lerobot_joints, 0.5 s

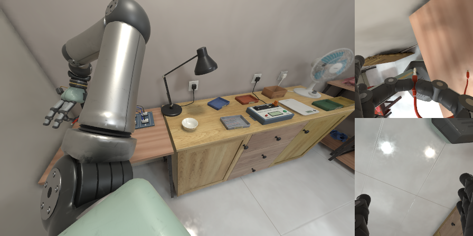R joints -9 107 -8 135 -67 1 45, 322 -411 -5, 0 0 -100, 0 100 0, 126, tips 0 -75 145, 23 74 147, 0 74 147, -23 74 147. L joints 136 23 88 100 33 68 -37, 74 657 224, -52 -22 -82, 70 44 -56, 1, tips 0 11 129, 23 -78 145, 0 -8 132, -23 -79 145. Torso joints 602. Base. Head 45 38. Camera 113 61 551, 56 56 -62, 71 -71 0
{"right_j1.pos": -8.8, "right_j2.pos": 106.8, "right_j3.pos": -7.5, "right_j4.pos": 134.6, "right_j5.pos": -66.6, "right_j6.pos": 0.5, "right_j7.pos": 44.9, "right_grip.pos": 100, "right_thumb_x.pos": 0.0, "right_thumb_y.pos": -75.3, "right_thumb_z.pos": 145.1, "right_index_x.pos": 23.0, "right_index_y.pos": 73.6, "right_index_z.pos": 146.7, "right_middle_x.pos": 0.0, "right_middle_y.pos": 73.6, "right_middle_z.pos": 146.7, "right_ring_x.pos": -23.0, "right_ring_y.pos": 73.6, "right_ring_z.pos": 146.7, "left_j1.pos": 135.9, "left_j2.pos": 22.6, "left_j3.pos": 87.6, "left_j4.pos": 99.8, "left_j5.pos": 33.2, "left_j6.pos": 67.8, "left_j7.pos": -37.0, "left_grip.pos": 1, "left_thumb_x.pos": 0.0, "left_thumb_y.pos": 11.2, "left_thumb_z.pos": 129.0, "left_index_x.pos": 23.0, "left_index_y.pos": -77.7, "left_index_z.pos": 145.4, "left_middle_x.pos": 0.0, "left_middle_y.pos": -7.7, "left_middle_z.pos": 131.8, "left_ring_x.pos": -23.0, "left_ring_y.pos": -79.2, "left_ring_z.pos": 144.9, "t1.pos": 601.8, "forward.pos": 0.0, "left.pos": 0.0, "turn_left.pos": 0.0, "pan.pos": 45.0, "tilt.pos": 38.1}

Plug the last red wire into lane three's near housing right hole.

{"right_j1.pos": -8.7, "right_j2.pos": 106.7, "right_j3.pos": -7.7, "right_j4.pos": 134.7, "right_j5.pos": -66.6, "right_j6.pos": 0.5, "right_j7.pos": 44.9, "right_grip.pos": 100, "right_thumb_x.pos": 0.0, "right_thumb_y.pos": -75.3, "right_thumb_z.pos": 145.1, "right_index_x.pos": 23.0, "right_index_y.pos": 73.6, "right_index_z.pos": 146.8, "right_middle_x.pos": 0.0, "right_middle_y.pos": 73.6, "right_middle_z.pos": 146.8, "right_ring_x.pos": -23.0, "right_ring_y.pos": 73.6, "right_ring_z.pos": 146.8, "left_j1.pos": 127.3, "left_j2.pos": 8.7, "left_j3.pos": 87.4, "left_j4.pos": 103.8, "left_j5.pos": 48.1, "left_j6.pos": 58.4, "left_j7.pos": -71.1, "left_grip.pos": 0, "left_thumb_x.pos": 0.0, "left_thumb_y.pos": -3.1, "left_thumb_z.pos": 119.4, "left_index_x.pos": 23.0, "left_index_y.pos": -77.5, "left_index_z.pos": 145.5, "left_middle_x.pos": 0.0, "left_middle_y.pos": 17.4, "left_middle_z.pos": 110.7, "left_ring_x.pos": -23.0, "left_ring_y.pos": -78.8, "left_ring_z.pos": 145.1, "t1.pos": 602.3, "forward.pos": 0.0, "left.pos": 0.0, "turn_left.pos": 0.0, "pan.pos": 45.0, "tilt.pos": 38.1}
